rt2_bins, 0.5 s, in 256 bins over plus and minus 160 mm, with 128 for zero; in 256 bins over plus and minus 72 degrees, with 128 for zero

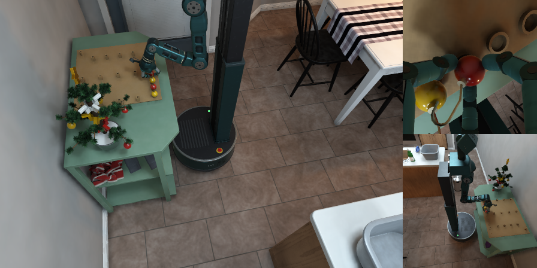R 331 -95 859, -9 -34 -93, -81 -52 27, 34, tips 0 -25 152, 22 13 152, -22 13 152. Base. Camera 288 1121 2048, -12 -52 -85, -98 20 2

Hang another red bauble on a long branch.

0 128 128 127 123 130 131 191 128 121 129 135 131 130 121 132 130 128 128 128
